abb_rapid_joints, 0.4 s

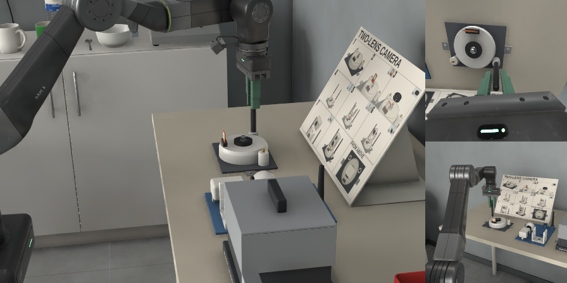R joints -27 55 35 0 90 -165, 703 248 114, 0 0 -100, -20 98 0, 19. Torso joints 322. Camera 493 -1344 698, 6 92 -39, 100 -8 -3
MoveAbsJ [-26.5,55.0,35.1,-0.2,89.7,-164.9], vmax, fine, tool0;
g_MoveTo 19.3;
Set_torso [322.2];

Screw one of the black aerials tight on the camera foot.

MoveAbsJ [-26.5,54.7,35.8,-0.2,89.0,-167.5], vmax, fine, tool0;
g_MoveTo 7.4;
